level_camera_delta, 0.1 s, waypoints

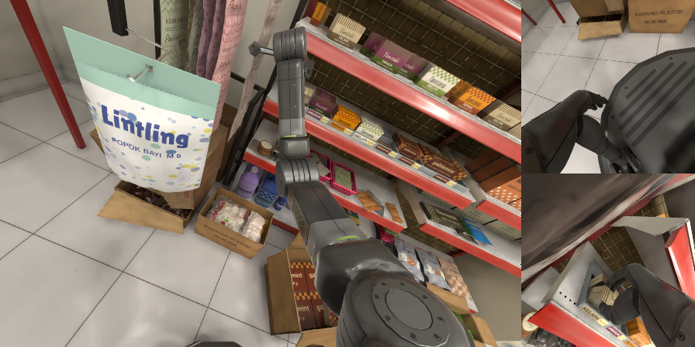R 203 225 658, 43 86 28, 24 -41 88, 23, tips 14 29 123, 22 67 125, 5 67 124, -10 43 56, -22 42 51. L -60 744 -224, 34 93 -16, 43 -31 -85, 96, tips 15 12 123, 21 -106 124, 4 -106 125, -13 -107 122, -28 -104 102. Base. Head -48 29. Camera 1048, 26 70 67, 94 -34 0

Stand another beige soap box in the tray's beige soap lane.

R509503519503500502485t505536484i499480493m500480491r500500500l500500500 L500500500 B500500500 E502501
